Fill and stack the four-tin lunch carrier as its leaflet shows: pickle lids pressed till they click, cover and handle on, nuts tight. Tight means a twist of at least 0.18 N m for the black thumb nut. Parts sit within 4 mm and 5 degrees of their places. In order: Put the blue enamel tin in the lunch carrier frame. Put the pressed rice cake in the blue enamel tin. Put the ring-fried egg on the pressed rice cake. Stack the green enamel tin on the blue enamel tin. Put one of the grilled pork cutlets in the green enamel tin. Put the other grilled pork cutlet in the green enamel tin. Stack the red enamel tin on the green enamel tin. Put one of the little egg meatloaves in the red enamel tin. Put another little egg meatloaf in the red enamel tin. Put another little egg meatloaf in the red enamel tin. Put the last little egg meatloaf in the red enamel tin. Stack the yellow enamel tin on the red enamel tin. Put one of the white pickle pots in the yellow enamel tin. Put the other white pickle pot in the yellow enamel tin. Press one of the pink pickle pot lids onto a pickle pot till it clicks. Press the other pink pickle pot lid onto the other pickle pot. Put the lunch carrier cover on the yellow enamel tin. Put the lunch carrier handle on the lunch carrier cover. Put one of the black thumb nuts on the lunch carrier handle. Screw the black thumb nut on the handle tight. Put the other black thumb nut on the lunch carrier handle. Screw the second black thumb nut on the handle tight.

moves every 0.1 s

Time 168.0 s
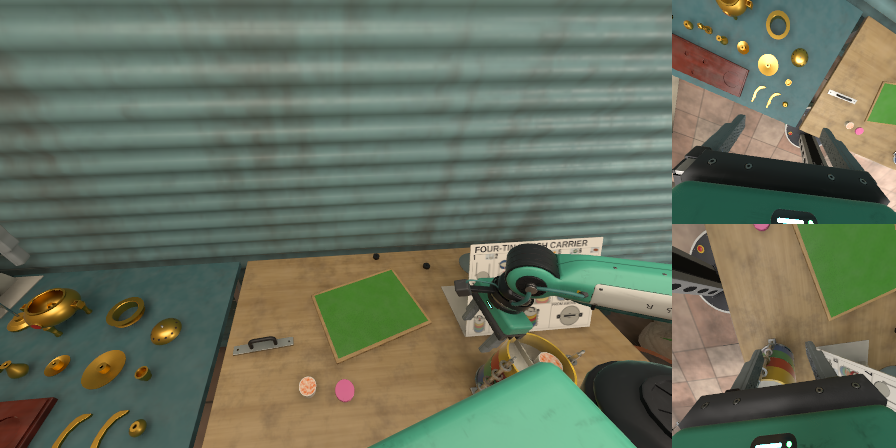C540 R574641316491600499490500600062e655556266 L363576311500600499594500533110e357502219 E480540

R445523506500501504500
R446523504500501504500
R446522502500501503500
R446522500500501503500
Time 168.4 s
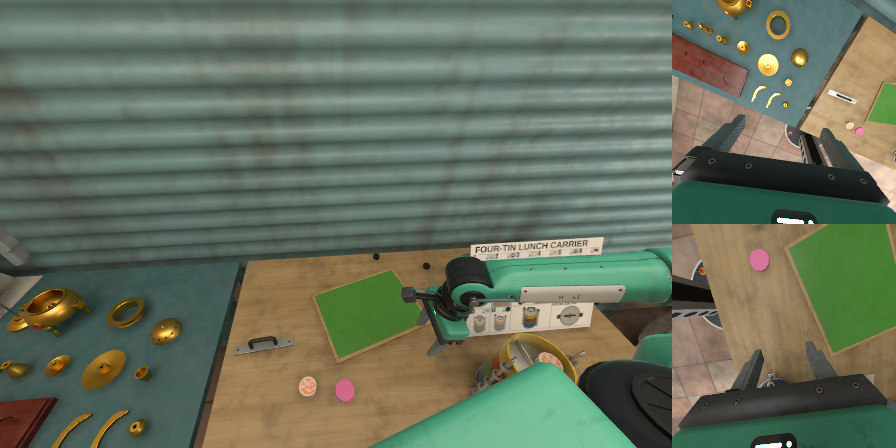C540 R550651318487599498492500600062e646566296 L363576311500600499594500533110e357502219 E480540

R447523498500501503500
R446523496501500503500e457529553
R445523494501500503500e455530548
R446522492500501504500e452531540
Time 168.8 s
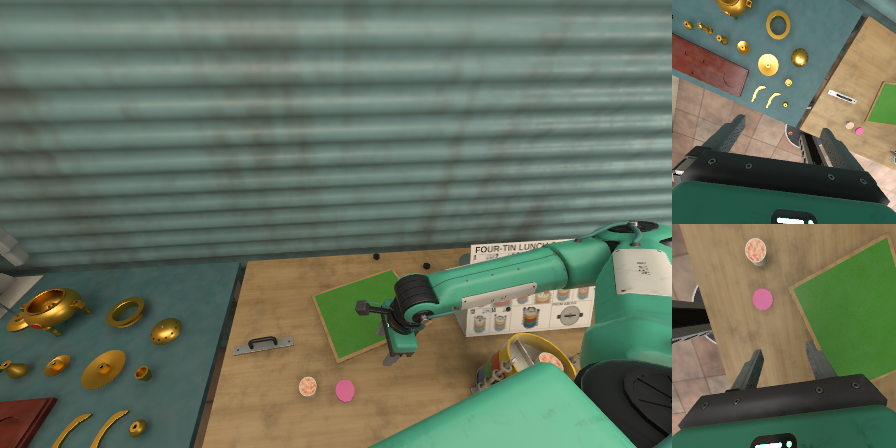C540 R526662317482598499493500600062e628579320 L363576311500600499594500533110e358502219 E480540

R447522489500501504500
R448522488500501503500
R448523486500501503500
R448523486500500503500e448533517
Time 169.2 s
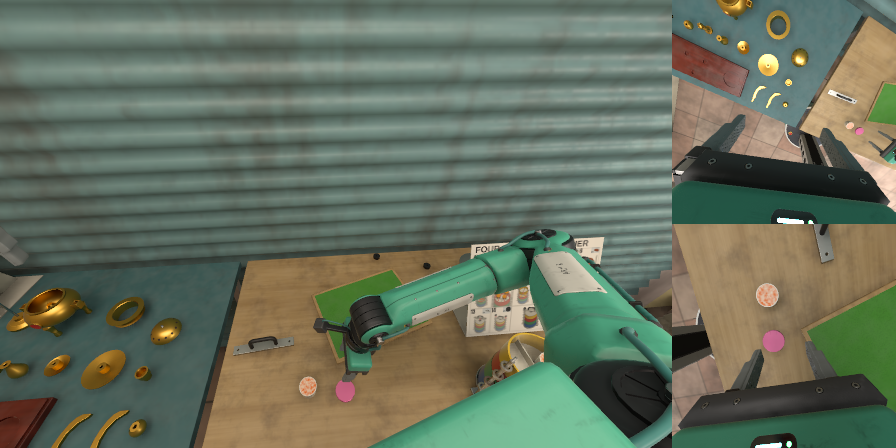C540 R502672311478597498494500600062e605595332 L363576310500600499594500533110e358502219 E480540

R449523487500500503500e449530512
R455523488501501503500e455528506
R462523489500501503500
R476520493500500502500
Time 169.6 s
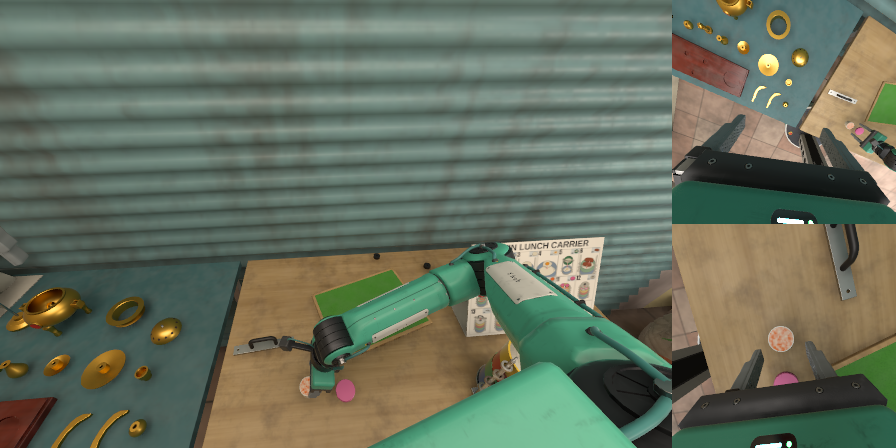C540 R483683307474597498495500600062e585608336 L363576310500600499594500533110e358502218 E480540

R490514497
R498507499
R501502500
hold
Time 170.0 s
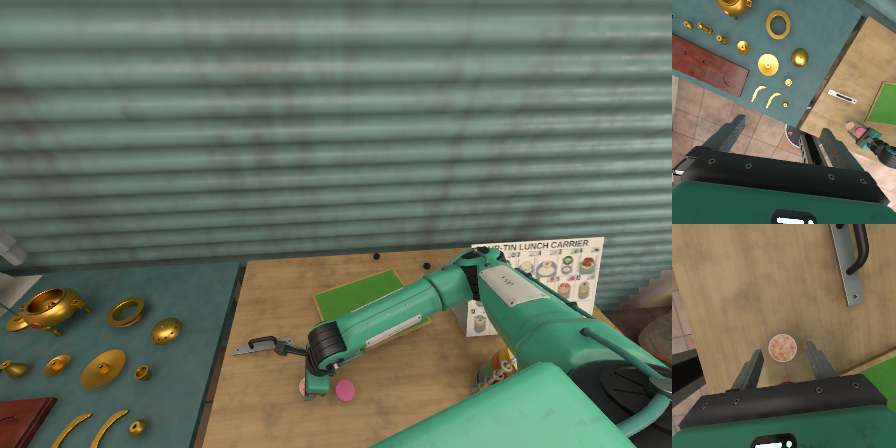C540 R481686307474597499495500600062e582611335 L363576310500600499594500533110e358502218 E480540

hold
hold
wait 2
R502499500
hold
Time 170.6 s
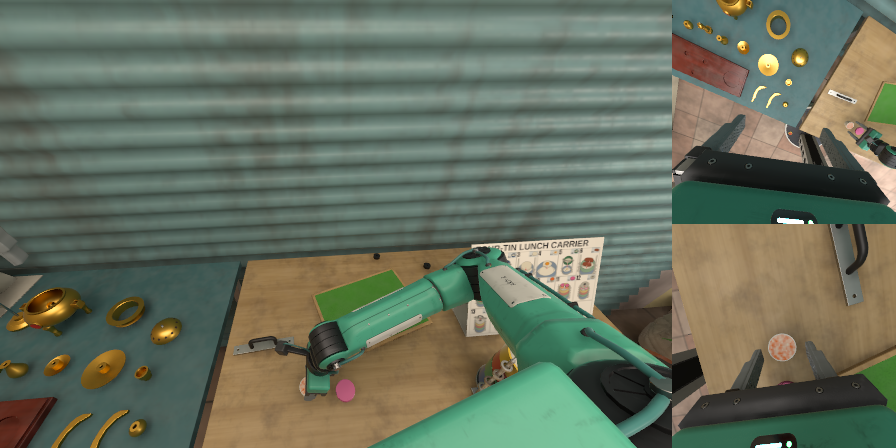C540 R481686307474597499495500600062e582611335 L363576310500600499594500533110e358502219 E480540

hold
hold
R501501499
R501503498
R501504497
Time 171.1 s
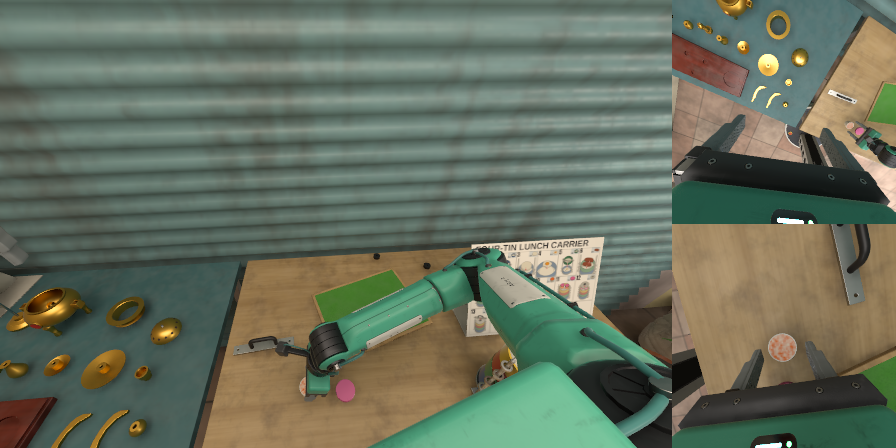C540 R481687306474597499495500600062e582611335 L363576310500600499594500533110e358502219 E480540

R500505497
R500505498
R501505499
R501505499
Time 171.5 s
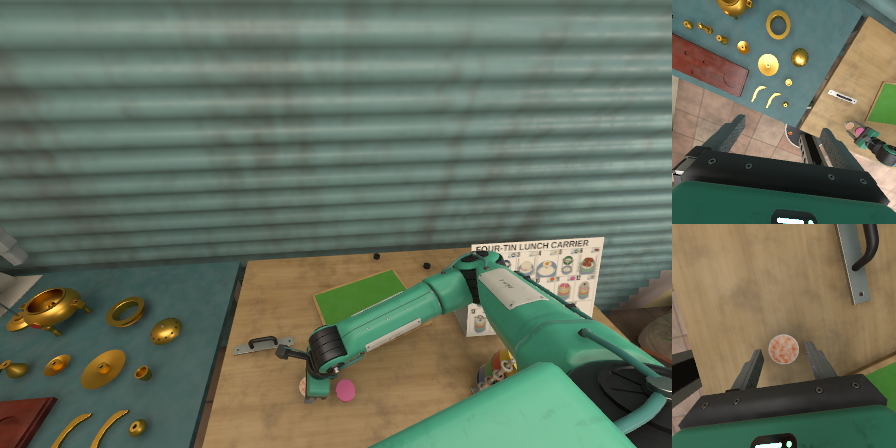C540 R481689306474597499495500600062e582612334 L363576310500600499594500533110e358502219 E480540

R501505499
R501505499
R501505500
R501504500
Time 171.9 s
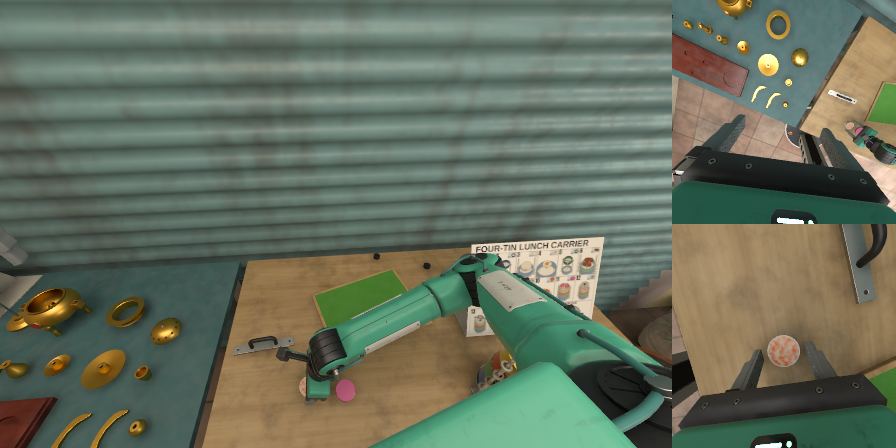C540 R481692306474597499495500600062e582614333 L363576310500600499594500533110e358502219 E480540

R501504499
R501505499
hold
R501501500
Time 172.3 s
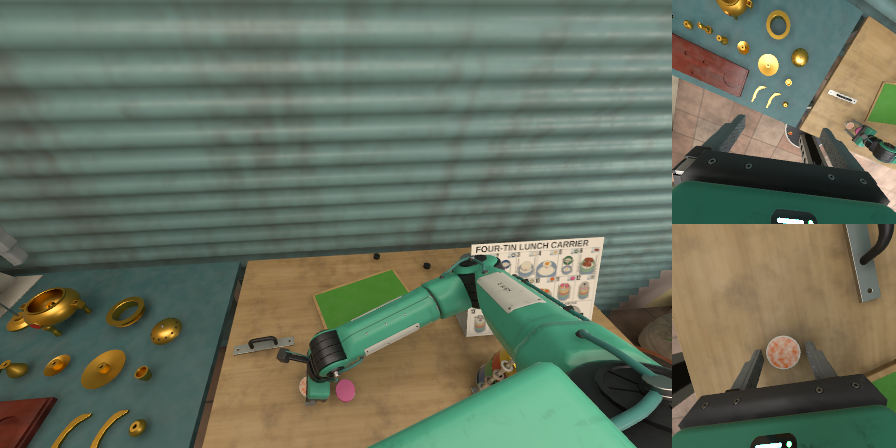C540 R481693306474597499495500600062e581614333 L363576310500600499594500533110e358502219 E480540

hold
hold
R501499499500500500474
hold
hold
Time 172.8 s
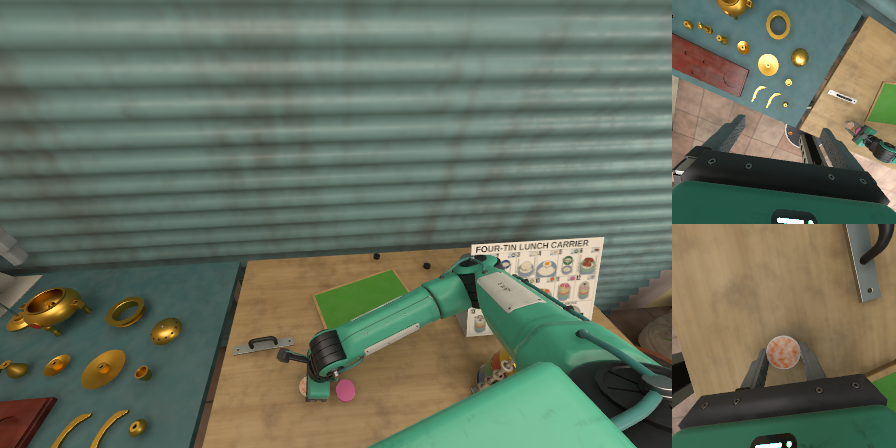C540 R481694306474597499495500600044e581614333 L363576310500600499594500533110e358502219 E480540

hold
R501499499
R501494499
R501487499500500500490
R506477501e505486507
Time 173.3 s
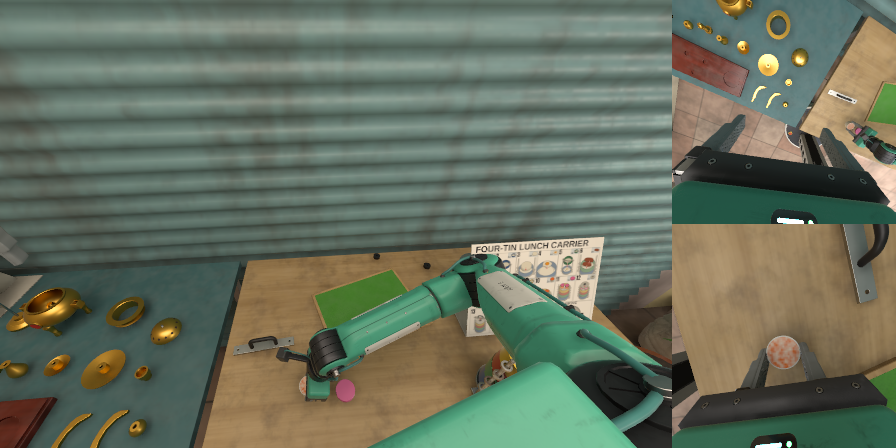C540 R481691306474597499495500600044e582614333 L363576310500600499594500533110e358502219 E480540

R513468503
R526464507
R541466510
R550469512
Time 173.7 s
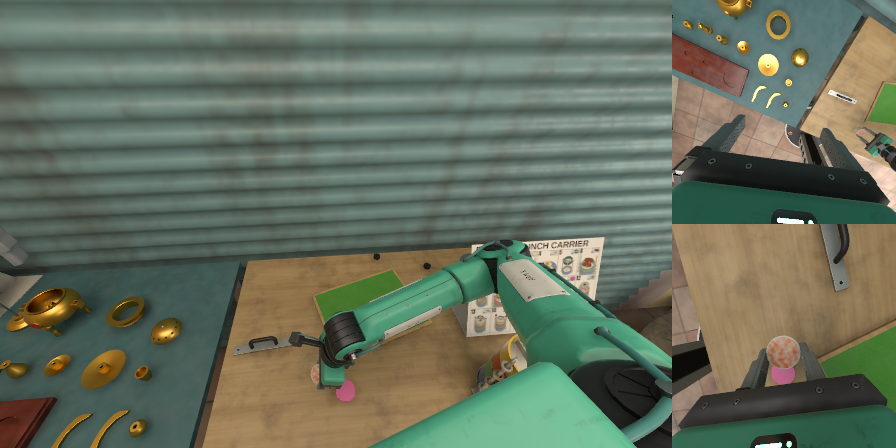C540 R492677309474597499495500600044e594603334 L363576310500600499594500533110e358502218 E480540

R554471513500499500500e556462487
R553473512e555460482
R554473511e556461474
R554473509e556463466
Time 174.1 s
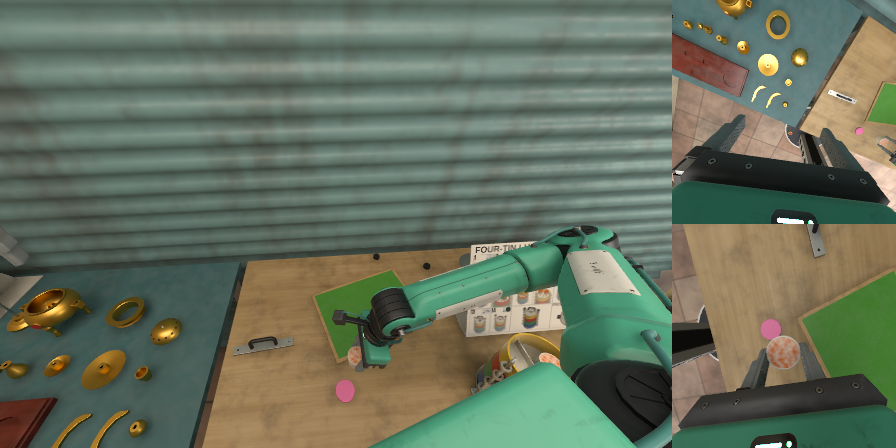C540 R516664314474597499494500600044e620586325 L363576310500600499594500533110e358502219 E480540

R553473507e552463460
R554473505
R555472503
R553473500500499500500
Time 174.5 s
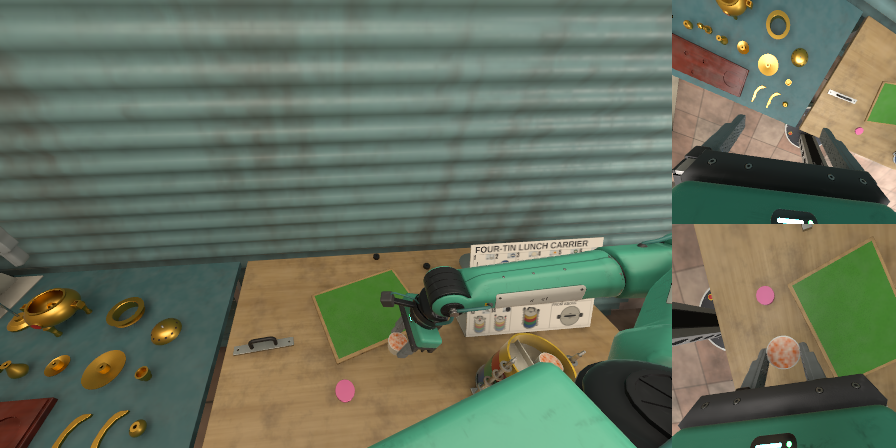C540 R540652317474597499494500600044e642570303 L363576311500600499594500533110e357503219 E480540

R554472499
R554473496
R554473493e521476427
R553473490
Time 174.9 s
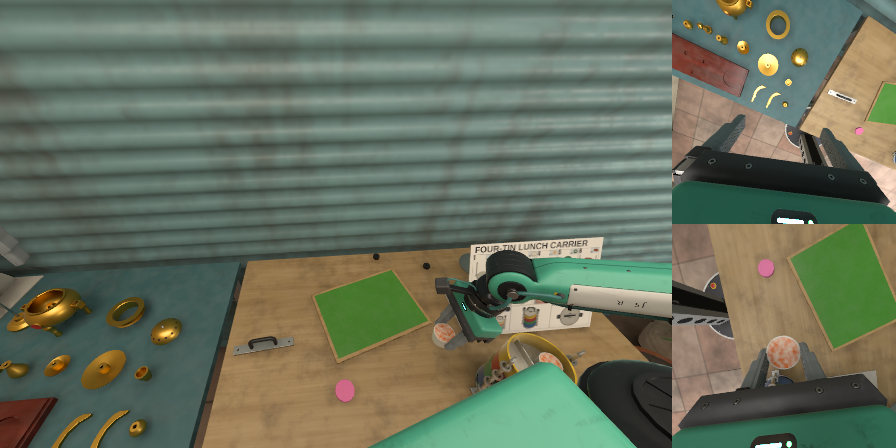C540 R564640316474596499493499600044e654557271 L363576311500600499594500533110e357502219 E480540

R553473487
R553474485
R553476484e494485433
R552486484499499500500e491491443
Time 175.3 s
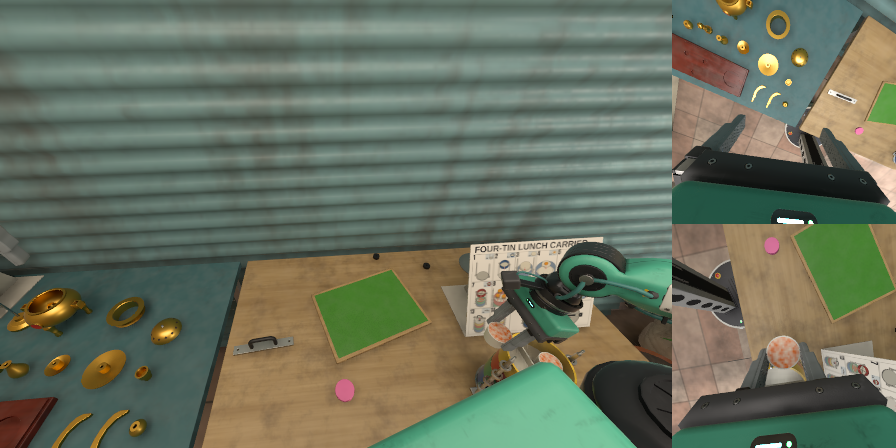C540 R587629310474596499493499600044e654548238 L363576311500600499594500533110e357503220 E480540

R549498485e491493454
R539515488500499499500
R527530492
R514532496
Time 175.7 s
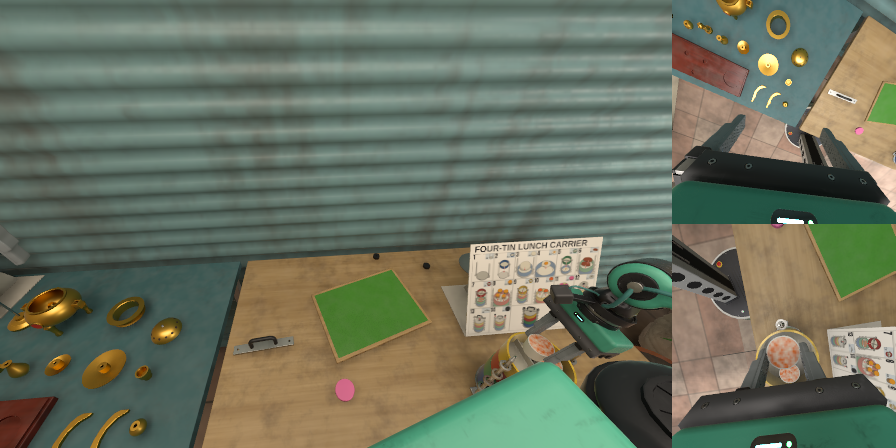C540 R604634305474596498492500600044e651546226 L363576311500600499594500533110e357502220 E480540

R505523498
R501512498
hold
hold
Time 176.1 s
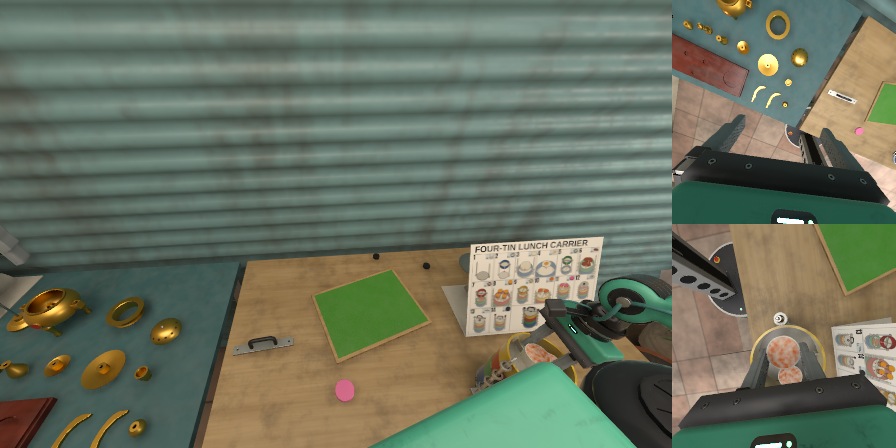C540 R606641304474597498492500600044e652546228 L363576311500600499594500533110e357502219 E480540

hold
hold
hold
hold
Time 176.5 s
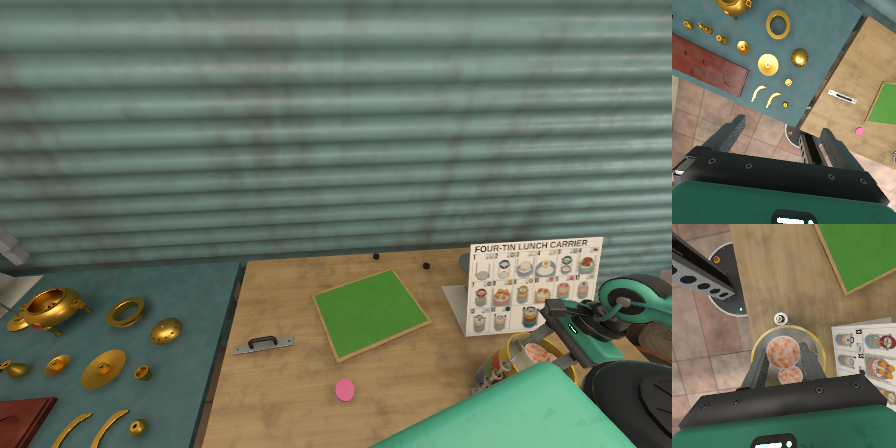C540 R606641304474597498492500600044e652546228 L363576311500600499594500533110e357502220 E480540

hold
R500499499
hold
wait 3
R499499499e501504498
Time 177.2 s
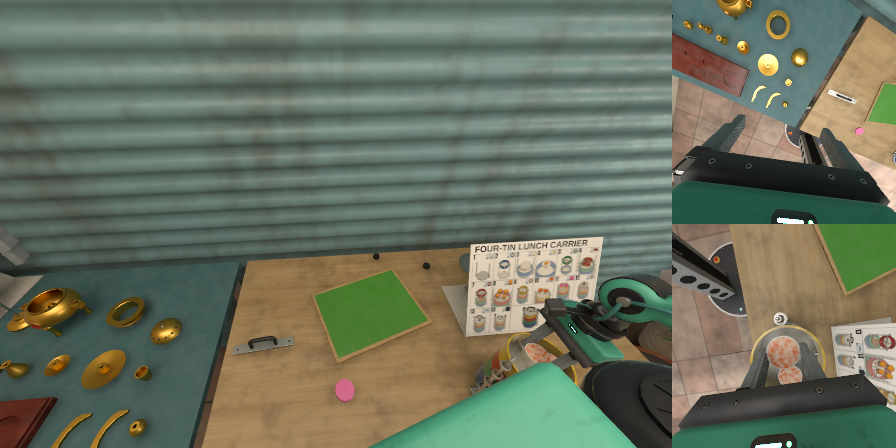C540 R606641304474597498492500600044e652546228 L363576311500600499594500533110e357502220 E480540

Re500505500
hold
hold
hold
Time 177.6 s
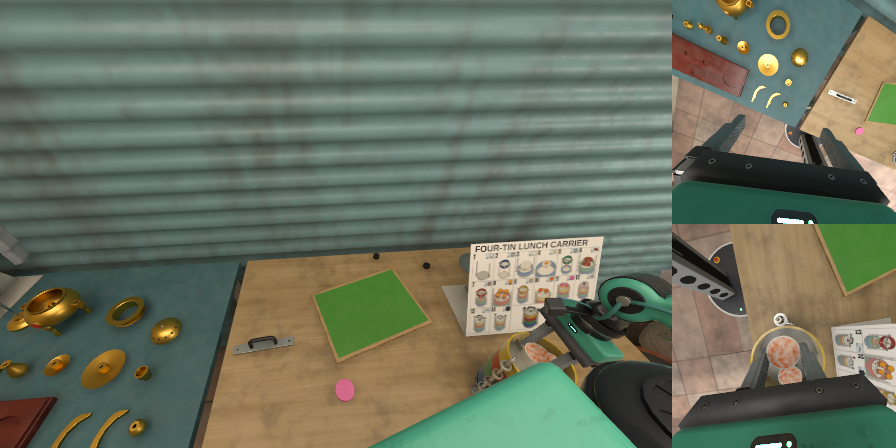C540 R606641304474597498492500600044e652547228 L363575311500600499594500533110e357502220 E480540

R500506498
R501512498
R501517499
R500520499500500501500
